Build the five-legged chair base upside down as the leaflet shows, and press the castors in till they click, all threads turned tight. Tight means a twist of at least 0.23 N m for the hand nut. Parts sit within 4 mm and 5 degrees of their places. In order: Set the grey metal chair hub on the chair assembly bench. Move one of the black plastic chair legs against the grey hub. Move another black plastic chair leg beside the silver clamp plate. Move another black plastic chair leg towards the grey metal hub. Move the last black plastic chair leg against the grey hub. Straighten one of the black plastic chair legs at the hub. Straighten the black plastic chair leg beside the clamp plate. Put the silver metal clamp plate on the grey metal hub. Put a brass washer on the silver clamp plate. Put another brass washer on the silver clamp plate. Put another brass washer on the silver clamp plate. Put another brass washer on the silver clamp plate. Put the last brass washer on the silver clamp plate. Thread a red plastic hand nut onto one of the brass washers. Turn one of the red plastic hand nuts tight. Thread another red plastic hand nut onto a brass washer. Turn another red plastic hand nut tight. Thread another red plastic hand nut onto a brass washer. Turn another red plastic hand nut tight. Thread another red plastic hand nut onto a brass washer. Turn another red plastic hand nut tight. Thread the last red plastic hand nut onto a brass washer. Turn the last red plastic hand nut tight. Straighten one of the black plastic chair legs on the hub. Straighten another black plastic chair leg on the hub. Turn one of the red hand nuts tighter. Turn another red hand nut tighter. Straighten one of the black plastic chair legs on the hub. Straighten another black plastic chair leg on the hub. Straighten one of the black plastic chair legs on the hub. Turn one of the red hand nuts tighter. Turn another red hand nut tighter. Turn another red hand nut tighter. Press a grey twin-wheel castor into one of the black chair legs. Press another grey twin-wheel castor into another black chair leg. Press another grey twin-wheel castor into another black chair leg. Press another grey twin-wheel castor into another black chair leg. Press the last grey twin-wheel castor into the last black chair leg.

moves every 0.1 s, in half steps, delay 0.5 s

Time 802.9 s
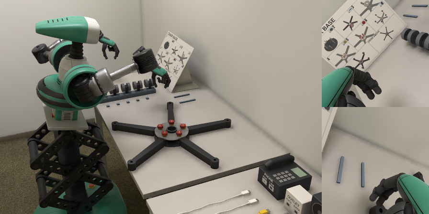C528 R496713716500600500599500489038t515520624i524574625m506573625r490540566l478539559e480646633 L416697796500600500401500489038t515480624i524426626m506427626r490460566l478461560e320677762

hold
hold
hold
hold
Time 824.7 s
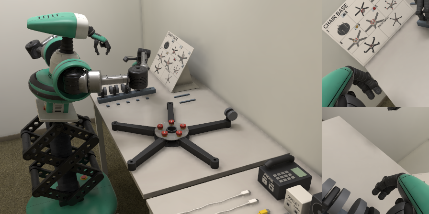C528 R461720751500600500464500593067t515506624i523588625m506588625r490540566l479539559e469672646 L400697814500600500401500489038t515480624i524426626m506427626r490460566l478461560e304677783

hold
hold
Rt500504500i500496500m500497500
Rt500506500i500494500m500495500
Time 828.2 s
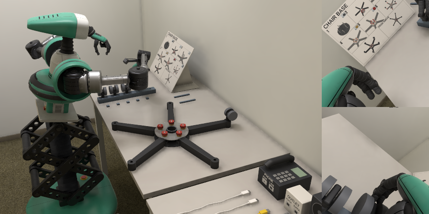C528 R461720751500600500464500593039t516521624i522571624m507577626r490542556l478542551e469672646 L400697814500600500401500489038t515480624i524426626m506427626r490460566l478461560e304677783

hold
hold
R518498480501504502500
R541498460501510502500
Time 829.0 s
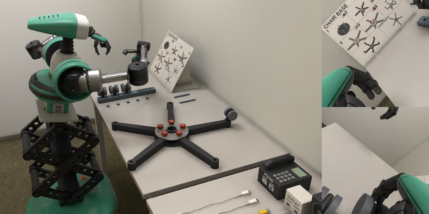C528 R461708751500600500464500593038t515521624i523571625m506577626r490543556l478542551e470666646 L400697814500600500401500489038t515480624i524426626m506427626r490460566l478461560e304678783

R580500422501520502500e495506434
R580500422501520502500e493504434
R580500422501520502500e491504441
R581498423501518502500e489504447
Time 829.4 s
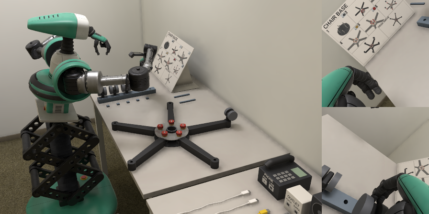C528 R475708737499600502475498597038t515521624i523571625m506577626r490543556l478542551e471667634 L400697814500600500401500489038t515480624i524426626m506427626r490460566l478461560e304678783

R579498424503518501500e486502452
R572506429502518499500
R555514446500514500500
R536524465500508500500
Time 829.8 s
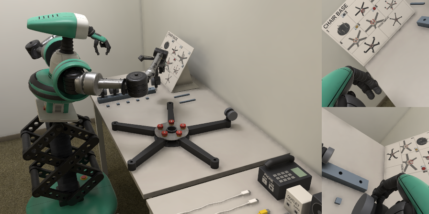C528 R492708721498600503489496599038t515521624i523571625m506577626r490543556l478542551e470668619 L400697814500600500401500489038t515480624i524426626m506427626r490460566l478461560e304677783

R518516485500504500500
R505506496
hold
hold
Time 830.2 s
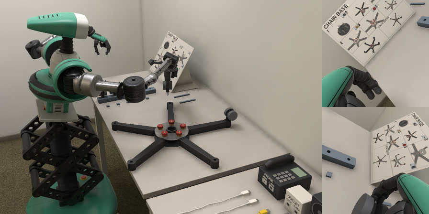C528 R507709705498600506502494600038t515521624i523571625m506577626r490543556l478542551e468669608 L400697814500600500401500489038t515480624i524426626m506427626r490460566l478461560e304677783

R493512498499502498500
R488526496497504499500
R490530495
R495522498
R498516501
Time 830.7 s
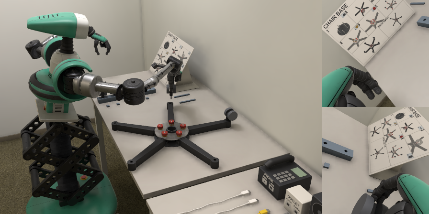C528 R511712702497600506505495600038t515521624i523571625m506577626r490543556l478542551e467671606 L400697814500600500401500489038t515480624i524426626m506427626r490460566l478461560e304677783

R500512500
R500512500
R500510500
R500506500
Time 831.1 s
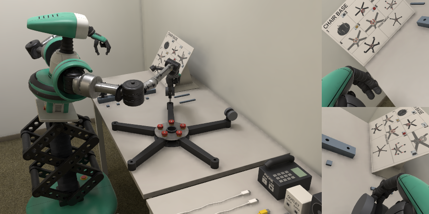C528 R509716702498600504507496600038t515521624i523571625m506577626r490543556l478542551e466672605 L400697814500600500401500489038t515480624i524426626m506427626r490460566l478461560e304677783

hold
hold
hold
hold
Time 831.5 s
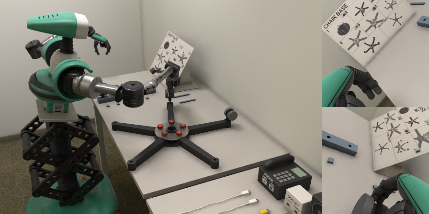C528 R509719702498600504506496600038t515521624i523571625m506577626r490543556l478542551e466673605 L400697814500600500401500489038t515480624i524426626m506427626r490460566l478461560e304677783

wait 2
R500504500t500523494i500494498m499483495
R498508501497500499500t502537487i499486496m499477491r500500501
R499512503t503543483i499483495m499474490
R499510503t504544482i499482495m499472489
R500512500t505544481r500500499
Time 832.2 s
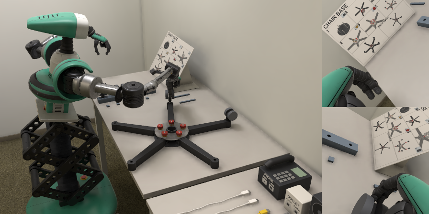C528 R509720702498600504506496600038t515521624i523571625m506577626r490543556l478542551e466674605 L400697814500600500401500489038t515480624i524426626m506427626r490460566l478461560e304677783

R500512500
R500514500
R500518500e499502498
R500526500e500502500
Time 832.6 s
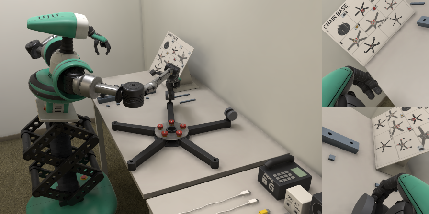C528 R509722702499600503506497600037t514521624i523570625m507576625r490543556l478542551e466674605 L400697814500600500401500489038t515480624i524426626m506427626r490460566l478461560e304677783

R500532500
R499532498t506544481i497480493m497474491
hold
hold
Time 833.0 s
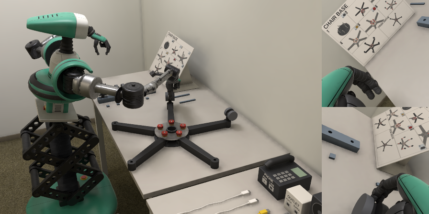C528 R509724702499600503507497600037t514522624i524569625m508577625r490543556l478542551e466675606 L400697814500600500401500489038t515480624i524426626m506427626r490460566l478461560e304677783

hold
hold
R502516499
R502504499
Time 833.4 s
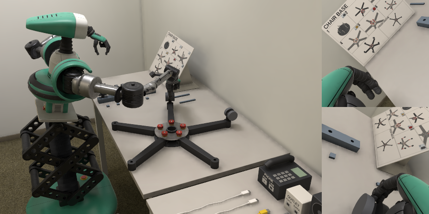C528 R509724702500600504507496600037t513521624i523569625m507576625r490543556l478542551e466674606 L400697813500600500401500489038t515480624i524426626m506427626r490460566l478461560e304677783

R502496499
R502492499
R502490499
R502488499
R502486499
hold
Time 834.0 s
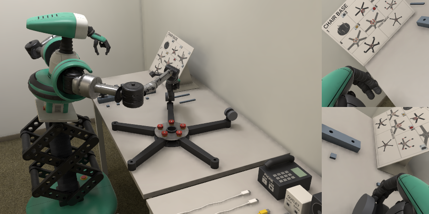C528 R509724702499600503506497600037t513521624i522569625m507576625r490543556l478542551e466674606 L400697814500600500401500489038t515480624i524426626m506427626r490460566l478461560e304677783

hold
R502494499t503524494i500490498m499486497
R502498499t500499500i500499500m500499500
R502500499i500501500m500501500
Rt500499500i500501500m500501500
Rt500499500i500502500m500501500
Rt500498500i500503500m500502500
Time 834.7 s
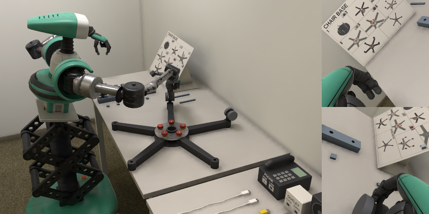C528 R509723702498600503506498600037t513521624i522569625m507577626r490543556l478542551e466674605 L400697814500600500401500489038t515480624i524426626m506427626r490460566l478461560e304677783

Rt500491500i500510500m499508499r500500503l500499503
R500496500t501487500i500515500m499513499r500499504
R500482500t501490500i501512500m500509499r500498507l501498506
R498464501t501495500i501506500m500503500l500500503
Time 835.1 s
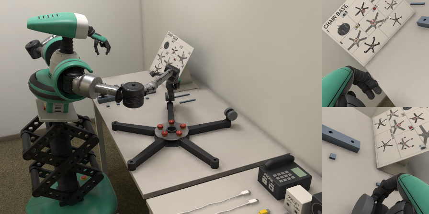C528 R509723702499600503506497600041t513519624i522571625m507579626r490543556l478542551e466674605 L400697814500600500401500489038t515480624i524426626m506427626r490460566l478461560e304677783

R497446499497500499500t501499500m500497500r500501503l500500503
R498434501496500500500r500500502e504468505
R500436500495500498500r500500502e505466507
R500450500495500498500l501500501
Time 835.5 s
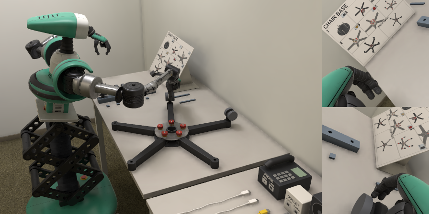C528 R509723702499600503507497600064t514508624i523584625m506589625r490542559l478541554e466674605 L400697814500600500401500489038t515480624i524426626m506427626r490460566l478461560e304677783

R500470500r500499501
Rr500499501
Rl500499501
hold
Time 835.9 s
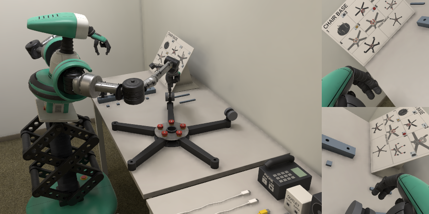C528 R509711702499600502506499600067t515506624i523587625m506588625r490541564l478540558e467670606 L400697814500600500401500489038t515480624i524426626m506427626r490460566l478461560e304677783

hold
B495502500
B485507500
B474513500
B465518500
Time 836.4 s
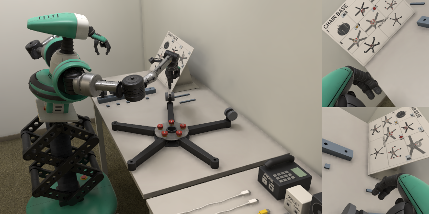C528 R509706702500600500506500600067t515506624i523587625m506588625r490540566l479540559e467667607 L400697814500600500401500489038t515480624i524426626m506427626r490460566l478461560e304678783

B458521500
B452523500
B449525500
B448526500
B450525500
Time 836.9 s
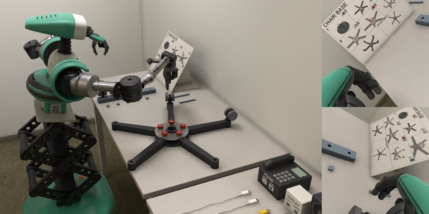C528 R504707702499600500506500600067t515506624i523587625m506588625r490540566l478539559e461667607 L395697814499600500401499489038t515480624i524426626m506427626r490460566l478461560e298677784

B454523501
B460520501
B469515500
R504502499 B479510500
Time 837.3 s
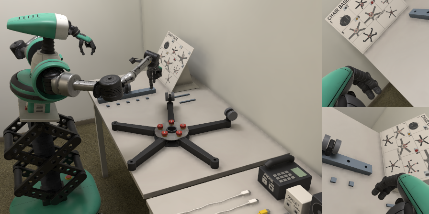C528 R481706704500600500506500600067t515506624i523587625m506588625r490540566l478539559e439667609 L373697816500600500401500489038t515480624i524426626m506427626r490460566l478461560e276677785

B490505500
hold
hold
hold
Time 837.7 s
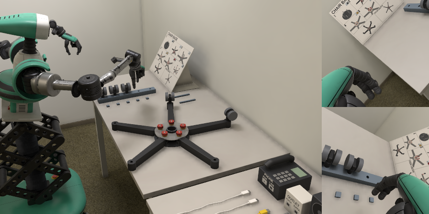C528 R459706706500600500506500600067t515506624i523587625m506588625r490540566l478539559e418667611 L350697818500600500401500488038t515480624i524426626m506427626r490460566l478461560e254677787

hold
hold
hold
hold
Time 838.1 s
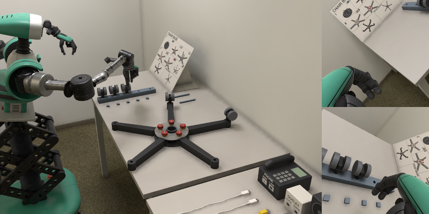C528 R453706707500600500506500600067t515506624i523587625m506588625r490540566l478539559e411667611 L344697818500600500401500488038t515480624i524426626m506427626r490460566l478461560e248678788

hold
hold
hold
R483502517500494500500
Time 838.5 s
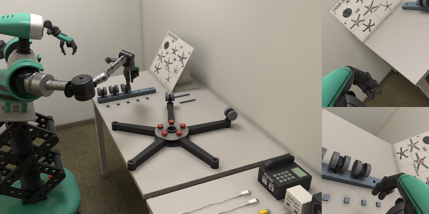C528 R453706707500600500506500600067t515506624i523587625m506588625r490540566l478539559e411667611 L344697818500600500401500488038t515480624i524426626m506427626r490460566l478461560e248677788

R466508536500486500500
R450512555500478500500
R439514567500472500500
R433516574500470500500e512506555
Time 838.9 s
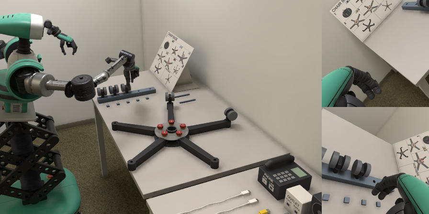C528 R453706707500600500506500600067t515506624i523587625m506588625r490540566l478539559e412667611 L344697818500600500401500488038t515480624i524426626m506427626r490460566l478461560e248677788

R433514574500470500500e511504558
R434514571500472500500e509506559
R439516565501472502500e506510556
R453510551503478501500
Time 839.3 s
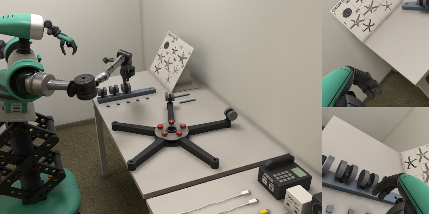C528 R445708715500600500494500600067t515506624i523587625m506588625r490540566l478539559e413668616 L345697818500600500401500488038t515480624i524426626m506427626r490460566l478461560e248677788

R466506536502486499500
R482502520502492499500
hold
R500500500
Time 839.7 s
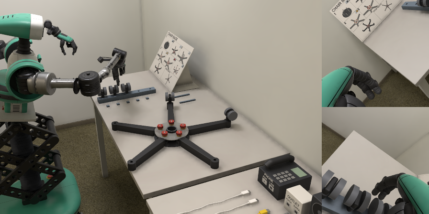C528 R432711731500600499473501596067t515506624i523587625m506588625r490540566l478539559e415669628 L344697818500600500401500488038t515480624i524426626m506427626r490460566l478461560e248678788

hold
R500504500
R501522497
R503542497498500501500
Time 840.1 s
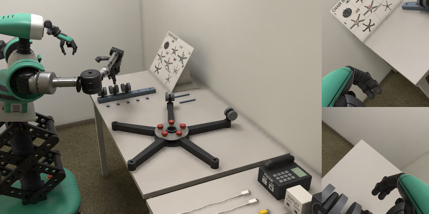C528 R426713738500600500464500593067t515506624i523587625m506588625r490540566l478539559e416670636 L344697818500600500401500488038t515480624i524426626m506427626r490460566l478461560e248678788

R503548497
R502544499
R500536500
R498532501
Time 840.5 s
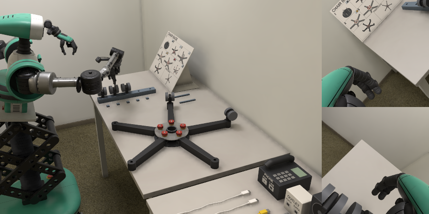C528 R426713738500600500464500593067t515506624i523587625m506588625r490540566l478539559e416671636 L344697818500600500401500488038t515480624i524426626m506427626r490460566l478461560e248678788

R499518498
R499508498
Re499492498
hold
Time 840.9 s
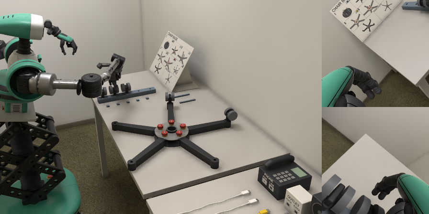C528 R426723737500600499464501593067t515506624i523587625m506588625r490540566l478539559e415675636 L345697818500600500401500488038t515480624i524426626m506427626r490460566l478461560e248678788

hold
Rt500504500i500497500m500497500
Rt500506500i500495500m500495500
R500498500t500506500i500495500m500495500
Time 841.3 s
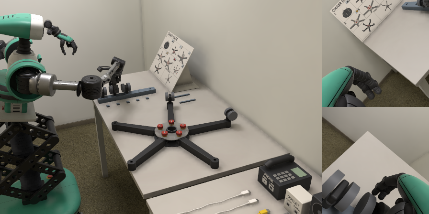C528 R426727737500600499464500593067t515506624i523587625m506588625r490540566l478539559e415677636 L345697818500600500401500488038t515480624i524426626m506427626r490460566l478461560e248678788

Rt500505500i500495500m500495500
Rt500505500i500495500m500495500
Ri500495500m500495500
Rt500504500i500495500m500495500
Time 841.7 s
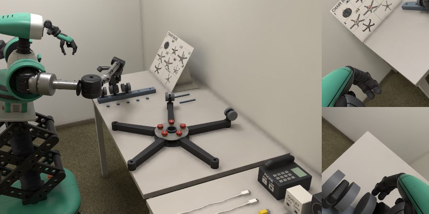C528 R426727737500600499464500593063t515508624i523586625m506586625r490540566l478539559e415676636 L344697818500600500401500488038t515480624i524426626m506427626r490460566l478461560e248677788

Rt500504500i501500500m500495500
Rt500504500i500501500m500501500
Rm500501500
Rt500503500i499497500m500496499
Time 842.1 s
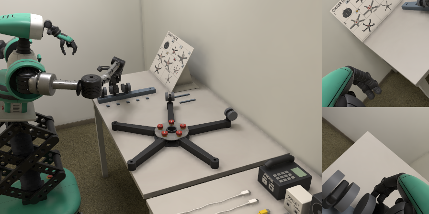C528 R426727737500600499464500593052t515514624i523580625m506580625r490540566l478539559e415676636 L344697818500600500401500488038t515480624i524426626m506427626r490460566l478461560e248677788

Rt500510499i499492499m500491498r500501498l501500498
Rt501517496i499489498m500488497r500500497
Rt501518496i500489498r500500497l501501497
Rt501519496i500489499m499489498r500500497
Rm499489497r500500497l501500498
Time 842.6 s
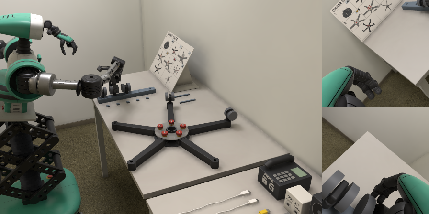C528 R426726737500600499464500593045t515519624i524579626m506578626r490540566l478539559e415676636 L344697818500600500401500488038t515480624i524426626m506427626r490460566l478461560e248677788

Ri499489498r500500497l500500498
Rr500500497l500500498
hold
Rr500501497l500501498
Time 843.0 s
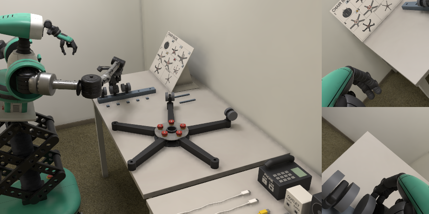C528 R426727737500600499464500593042t515520624i524576625m507576625r490540563l479540556e415676636 L344697818500600500401500488038t515480624i524426626m506427626r490460566l478461560e248677788

hold
hold
R500498500r500501499l500501499
R500488500
R500478500
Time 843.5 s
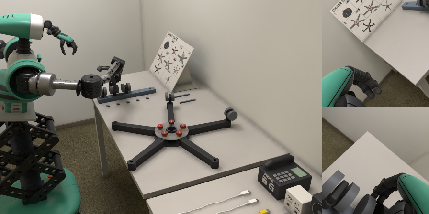C528 R426726737500600500464500593041t515520624i524576625m506575625r490540559l479540553e415676636 L344697818500600500401500488038t515480624i524426626m506427626r490460566l478461560e248677788

R500470500r499501499
R498466501
R500450500
R499438498
R499438498
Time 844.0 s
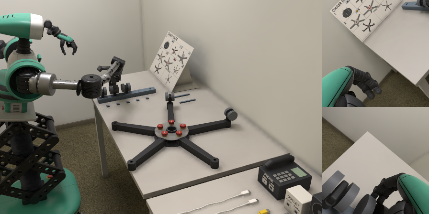C528 R426726737500600499464501593042t515519624i524576625m506575625r490542557l478542551e415676636 L345697818500600500401500488038t515480624i524426626m506427626r490460566l478461560e248677788

R499448498e501472497
R499468498
hold
hold
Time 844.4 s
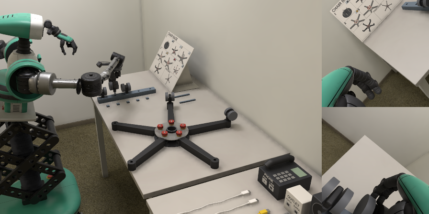C528 R426718737500600500464500593041t515519624i524576625m506575625r490542556l478542551e415673636 L345697818500600500401500488038t515480624i524426626m506427626r490460566l478461560e248677788

R500500500
hold
hold
R501500474500494500500
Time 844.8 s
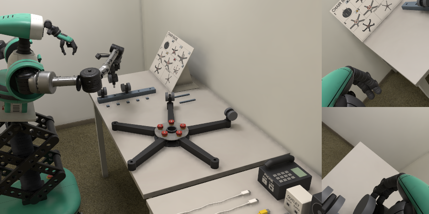C528 R426708737500600500464500593041t515519624i524576625m506575625r490542556l478542551e416668636 L344697818500600500401500488038t515480624i524426626m506427626r490460566l478461560e248678788

R506500447500486500500
R508498418500478500500
R509498403500472500500
R510500394500470500500e489506429
R511500391500468500500e485502431
R511500390498468501500e483502436
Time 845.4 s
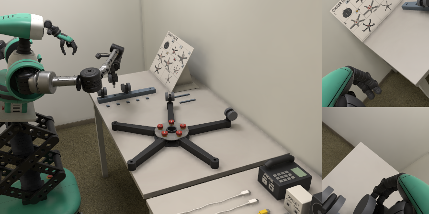C528 R426708735500600500462500593041t515519624i524576625m506575625r490542556l478542551e416668634 L344697819500600500401500488038t515480624i524426626m506427626r490460566l478461560e248678788

R509500390498468501500e480504441
R509500390498470501500e479502444
R509500392498470501500e479500448
R511500391496468501500e478500453
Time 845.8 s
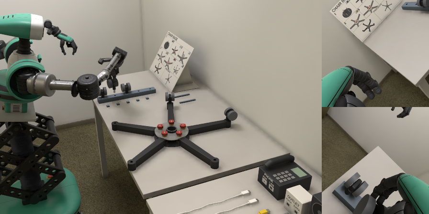C528 R428708716500600500446500584041t515519624i524576625m506575625r490542556l478542551e414671621 L345697818500600500401500488038t515480624i524426626m506427626r490460566l478461560e248678788

R511498391496468501500e477498455
R511500390498468501500e475498456
R509500392498468501500e474498458
R510502394496470501500e476496464
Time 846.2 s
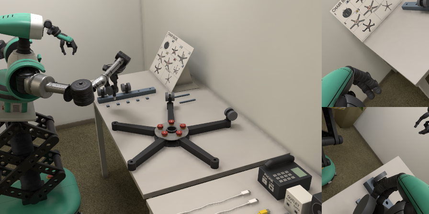C528 R430708693500600501428499570041t515519624i524576625m506575625r490542556l478542551e410671607 L345697818500600500401500488038t515480624i524426626m506427626r490460566l478461560e248677788

R509506403496472501500
R507516427498480501500
R504524454498486501500
R502518478
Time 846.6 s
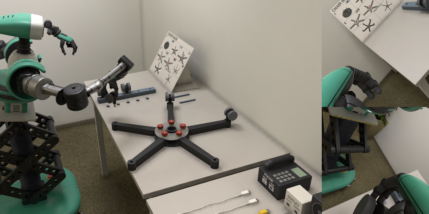C528 R431708671499600501414499552041t515519624i524576625m506575625r490542556l478542551e405671597 L345697818500600500401500488038t515480624i524426626m506427626r490460566l478461560e248678788

R502506493
Rt502520496m499490498r500501500
hold
R498502501
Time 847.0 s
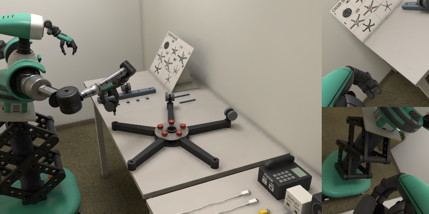C528 R433709651499600501406499534041t515519624i524576625m506575625r490542556l478542551e400671590 L344697818500600500401500488038t515480624i524426626m506427626r490460566l478461560e248678788

R496514500
R494526500499500498500
R496526500
R498520501
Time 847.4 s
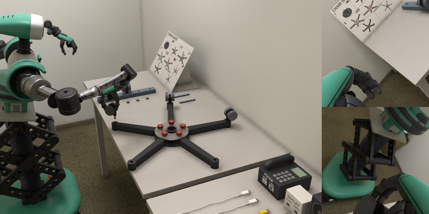C528 R433712648498600500405499532041t515519624i524576625m506575625r490542556l478542551e399672589 L345697818500600500401500488038t515480624i524426626m506427626r490460566l478461560e248678788

R500516500
R500514500
R500510500
R500508500
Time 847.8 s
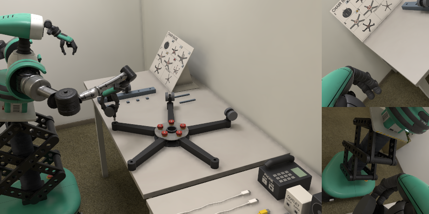C528 R432715648499600499405499532041t516519624i523576625m506575625r490543556l478542551e399673588 L345697818500600500401500488038t515480624i524426626m506427626r490460566l478461560e248678788

R500506500t500520495
hold
hold
hold
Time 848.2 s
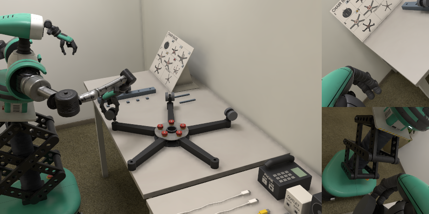C528 R432719648499600499405500532041t516519624i523576625m506575625r490543556l478542551e398674588 L345697818500600500401500488038t515480624i524426626m506427626r490460566l478461560e248678788

R499502498503500501500t502532490i499484497m500484495
R499506498504500500500t504543482i498478494m500478492
R500508500t505544482i498477494
R500510500t505544481i498475493m499476491
